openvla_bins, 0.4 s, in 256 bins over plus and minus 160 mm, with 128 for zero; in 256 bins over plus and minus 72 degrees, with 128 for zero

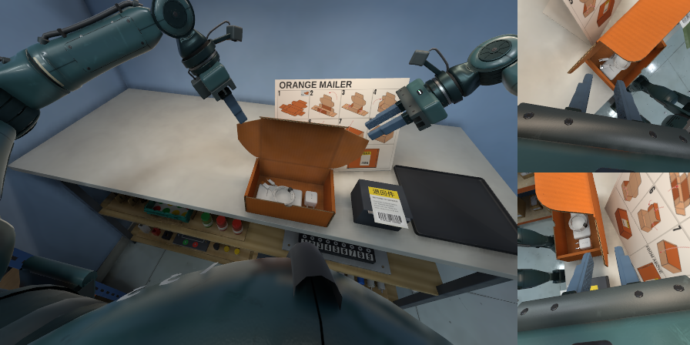R 281 -107 472, -63 41 66, 21 -73 66, 34. L -48 -140 459, 45 57 69, 36 59 -72, 34. Base. Camera 508, 0 -67 -74

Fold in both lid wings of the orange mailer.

128 128 128 128 128 128 78 123 117 162 140 170 147 79 128 128 128
